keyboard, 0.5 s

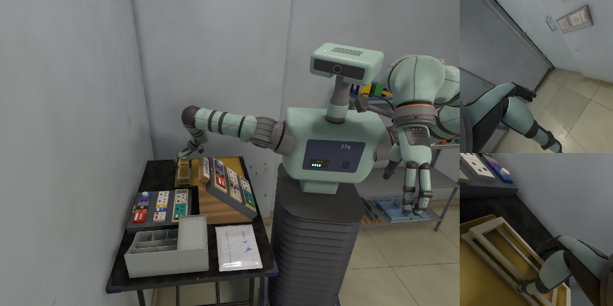R -240 741 1226, 0 100 0, -99 0 -12, 54, tips 13 7 105, 18 73 105, 3 73 105. L 301 280 389, 0 100 0, 12 0 99, 81, tips 13 10 103, 18 -89 104, 3 -90 105. Base. Camera 783, 0 47 88, 100 -1 0

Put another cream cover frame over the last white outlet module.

R> a48 r50 s67 x15
